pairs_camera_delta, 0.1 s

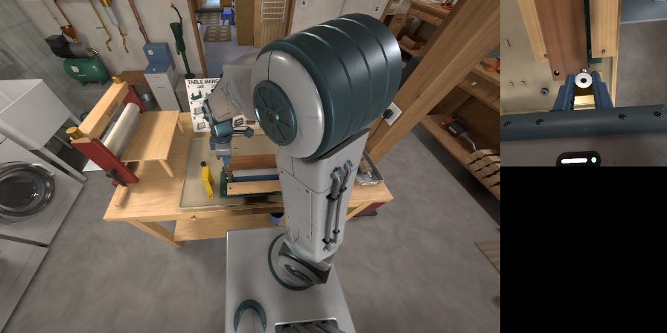R -90 -24 642, -1 59 81, 8 81 -58, 23. Base. Camera 741, 0 -59 -81

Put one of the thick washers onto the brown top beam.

position x=+0 y=+2 z=+3 grip=-22 | base forward=+0 left=+0 turn_left=+0.0
